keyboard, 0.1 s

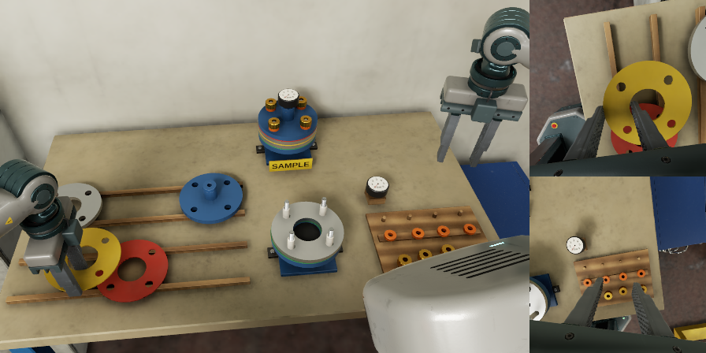R 375 625 642, 0 100 0, 97 0 -23, 51. L -367 765 459, -1 100 0, -9 0 100, 47. Camera 1688, -1 73 69, 100 1 0

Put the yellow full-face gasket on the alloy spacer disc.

L> d23 r6 w3 x10
